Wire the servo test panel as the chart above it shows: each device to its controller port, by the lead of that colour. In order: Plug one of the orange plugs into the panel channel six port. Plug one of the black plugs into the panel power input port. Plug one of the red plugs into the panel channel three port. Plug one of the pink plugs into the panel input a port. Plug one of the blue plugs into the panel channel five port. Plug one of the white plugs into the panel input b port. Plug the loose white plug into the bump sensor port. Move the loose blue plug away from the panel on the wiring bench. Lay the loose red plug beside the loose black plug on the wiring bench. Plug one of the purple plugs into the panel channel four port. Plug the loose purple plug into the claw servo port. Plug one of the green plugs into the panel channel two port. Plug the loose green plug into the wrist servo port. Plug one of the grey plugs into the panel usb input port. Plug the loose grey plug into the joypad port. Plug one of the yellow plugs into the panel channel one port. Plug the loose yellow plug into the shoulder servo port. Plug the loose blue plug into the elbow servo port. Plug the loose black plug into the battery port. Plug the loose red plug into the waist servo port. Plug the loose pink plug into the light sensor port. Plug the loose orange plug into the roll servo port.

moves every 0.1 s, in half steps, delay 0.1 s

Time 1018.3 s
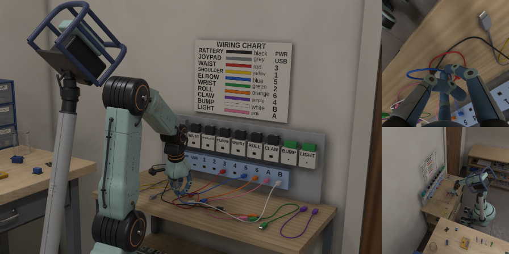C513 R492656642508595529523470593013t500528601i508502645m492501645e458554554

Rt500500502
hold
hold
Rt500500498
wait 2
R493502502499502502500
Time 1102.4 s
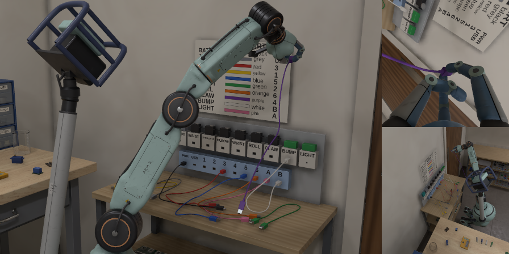C513 R581533623545550574526414543020t500528600i513502641m487502642e495565565

hold
hold
hold
hold
hold
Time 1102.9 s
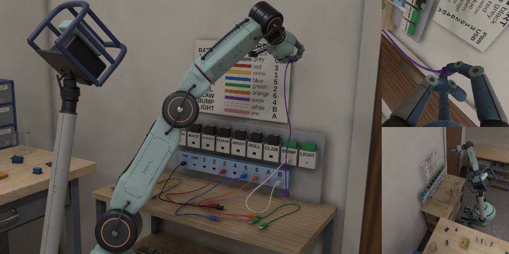C513 R581533623545550574526414543020t500528600i513502641m487502642e495565565

hold
hold
hold
hold
hold
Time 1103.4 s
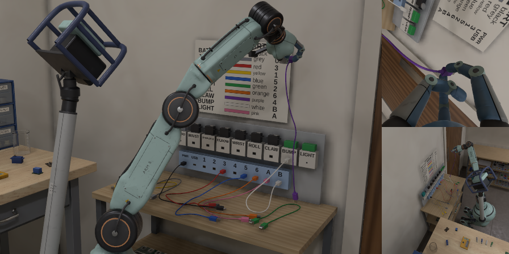C513 R581533623545550574526414543020t500528600i513502641m487502642e495565565

hold
hold
hold
hold
hold
